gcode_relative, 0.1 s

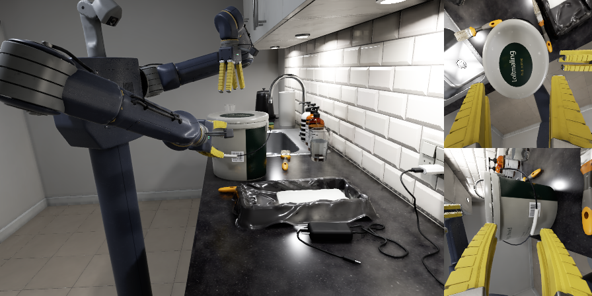R 463 52 180, -1 94 -34, 0 -34 -94, 78. L 449 213 328, 0 0 -100, 3 -100 0, 110. Camera 877 -761 409, -43 86 -27, 90 43 -6

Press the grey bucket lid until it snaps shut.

T1 G91 G1 X0.0 Y0.0 Z0.0 A0.0 B0.0 C0.0 S77.4
T2 G91 G1 X-0.2 Y0.2 Z2.4
